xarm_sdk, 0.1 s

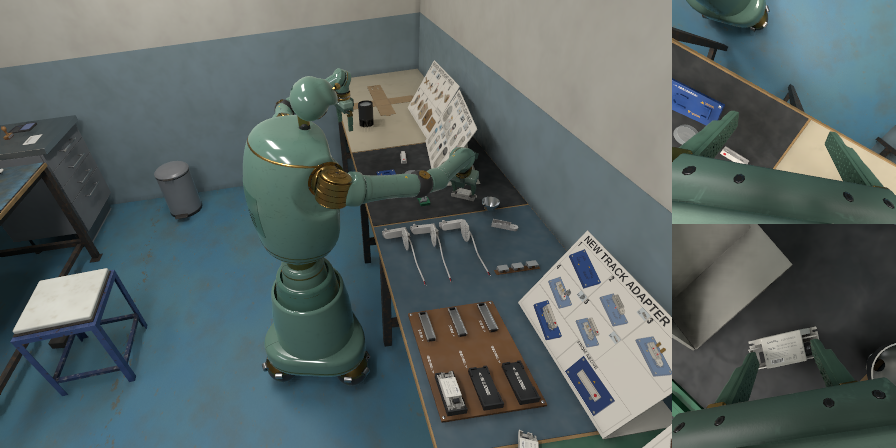R 715 -78 38, 31 21 -93, 58 -81 1, 66. L 422 439 213, 0 -1 -100, 0 100 -1, 110. Base. Camera -261 -1237 1055, 26 74 -62, 91 -40 -10
right.set_servo_cartesian([715.0, -78.0, 38.0, 179.7, -22.0, 35.6])
right.set_gripper_position(511)
left.set_servo_cartesian([422.1, 438.9, 213.5, -179.7, -0.1, 179.9])
left.set_gripper_position(850)
base.move(0.0, 0.0, 0.0)

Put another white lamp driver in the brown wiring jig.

right.set_servo_cartesian([715.1, -77.6, 29.1, 179.6, -22.1, 35.6])
left.set_servo_cartesian([421.9, 438.7, 213.8, -179.7, 0.0, 179.9])
base.move(0.2, 0.2, 0.0)
